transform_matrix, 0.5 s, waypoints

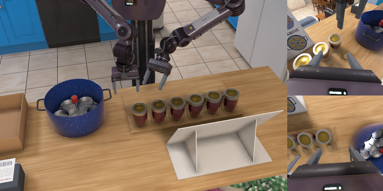R 587 -25 206, 0 0 -100, 19 -98 0, 90. L 498 88 165, 70 -35 -62, -51 -85 -10, 80. Base. Camera 1666 139 1115, -75 -6 -66, -6 100 -3
right matrix: 0.982 0.188 0.003 0.587 0.188 -0.982 -0.002 -0.025 0.002 0.002 -1.000 0.206; gripper: 0.090
left matrix: 0.494 -0.515 0.701 0.498 -0.390 -0.852 -0.351 0.088 0.777 -0.100 -0.621 0.165; gripper: 0.080
base: 0.000 0.000 0.000

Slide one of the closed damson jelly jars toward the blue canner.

right matrix: 0.243 0.970 0.000 0.584 0.970 -0.243 -0.002 -0.018 -0.002 0.000 -1.000 0.213
left matrix: 0.578 -0.051 0.814 0.523 -0.031 -0.999 -0.040 0.042 0.815 -0.002 -0.579 0.115
